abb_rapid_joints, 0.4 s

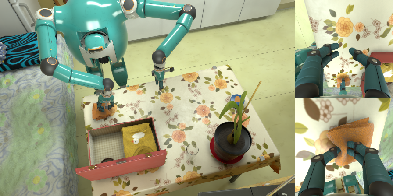R joints 94 19 -105 85 -92 72 -4, 400 -23 23, 2 -25 -97, 0 -97 25, 12, tips 0 -15 147, 12 15 147, -12 15 147. L joints 68 84 -69 118 87 -76 -130, 385 325 146, 2 0 -100, 100 0 2, 24, tips 0 21 146, 12 -20 147, -12 -20 147. Torso joints 486. Base. Camera 1206 162 1290, -55 6 -84, 18 98 -5
T_ROB_R: MoveAbsJ [94.3,19.1,-105.0,85.3,-92.1,71.8,-3.5], vmax, fine, tool0;
T_ROB_R: g_MoveTo 12.3;
T_ROB_R: Set_thumb [0.0,-14.5,146.8];
T_ROB_R: Set_index [11.5,15.0,146.8];
T_ROB_R: Set_middle [-11.5,14.8,146.9];
T_ROB_L: MoveAbsJ [67.6,83.8,-68.8,117.6,87.4,-76.4,-129.9], vmax, fine, tool0;
T_ROB_L: g_MoveTo 24.1;
T_ROB_L: Set_thumb [0.0,21.3,145.8];
T_ROB_L: Set_index [11.5,-19.9,146.8];
T_ROB_L: Set_middle [-11.5,-19.8,146.7];
Set_torso [485.7];
Set_base [0.0,0.0,0.0];

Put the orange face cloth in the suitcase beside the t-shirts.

T_ROB_R: MoveAbsJ [94.2,19.1,-105.3,85.0,-91.9,72.2,-4.0], vmax, fine, tool0;
T_ROB_R: g_MoveTo 0.4;
T_ROB_R: Set_thumb [0.0,-13.0,145.4];
T_ROB_R: Set_index [11.5,5.6,146.3];
T_ROB_R: Set_middle [-11.5,10.2,146.4];
T_ROB_L: MoveAbsJ [67.7,83.8,-68.7,117.6,87.5,-76.4,-130.0], vmax, fine, tool0;
T_ROB_L: Set_thumb [0.0,21.2,145.8];
T_ROB_L: Set_index [11.5,-19.5,146.6];
T_ROB_L: Set_middle [-11.5,-19.9,146.7];
Set_base [0.0,0.1,0.0];
